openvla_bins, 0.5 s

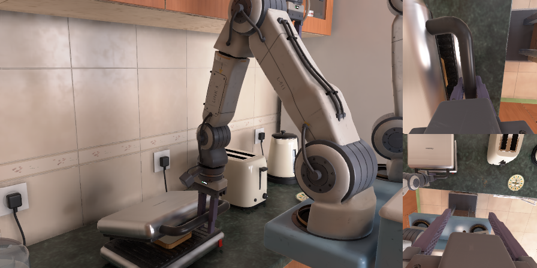R 236 -211 912, 0 98 20, 69 -14 71, 80. L 12 237 859, -7 96 28, 77 23 -59, 22. Camera 1439, 0 -98 -20

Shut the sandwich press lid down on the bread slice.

128 128 128 128 128 128 255 133 164 131 121 129 121 0
